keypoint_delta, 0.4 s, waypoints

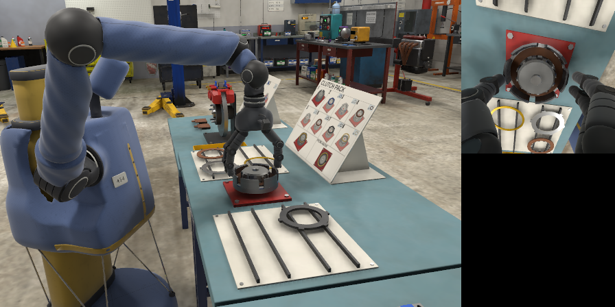R 58 411 1093, -1 100 1, -95 -1 -30, 128, tips 0 -76 176, 15 75 178, -15 75 178. Base. Camera 1340, -1 32 95, 100 3 0

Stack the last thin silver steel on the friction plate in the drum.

R463483561498500520506502476i500501500m500501500 B500500500
